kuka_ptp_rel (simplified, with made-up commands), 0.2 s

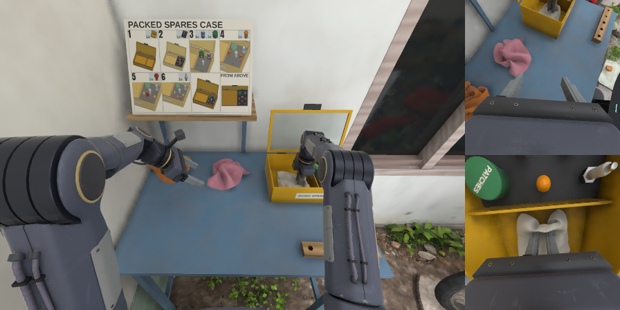R joints -2 61 -25 51 2 66 80, 640 -297 32, 0 0 -100, -100 0 0, 14. L joints -37 31 -51 97 50 62 -104, 514 122 206, 22 -60 -77, -94 -35 0, 79. Torso joints 476. Base. Head 0 41. Camera 58 0 697, 75 0 -66, 0 -100 0

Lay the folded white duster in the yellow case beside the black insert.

R: PTP_REL {A1 0.72, A2 0.12, A3 0.05, A4 -0.42, A5 0.02, A6 0.08, A7 -0.61}
